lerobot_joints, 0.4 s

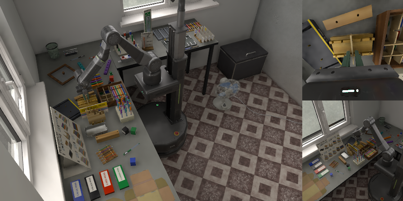R joints -4 49 83 0 49 98, 591 -29 77, 0 0 -100, -100 6 0, 14. Torso joints 415. Base. Camera 735 1463 1514, -28 -63 -72, -90 43 -2
{"j1.pos": -3.9, "j2.pos": 48.7, "j3.pos": 82.7, "j4.pos": -0.1, "j5.pos": 48.8, "j6.pos": 97.6, "grip.pos": 13, "t1.pos": 414.9, "forward.pos": 0.0, "left.pos": 0.0, "turn_left.pos": 0.0}

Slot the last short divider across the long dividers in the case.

{"j1.pos": -3.9, "j2.pos": 48.7, "j3.pos": 82.6, "j4.pos": -0.1, "j5.pos": 48.9, "j6.pos": 97.5, "grip.pos": 0, "t1.pos": 414.9, "forward.pos": 0.0, "left.pos": 0.1, "turn_left.pos": 0.0}
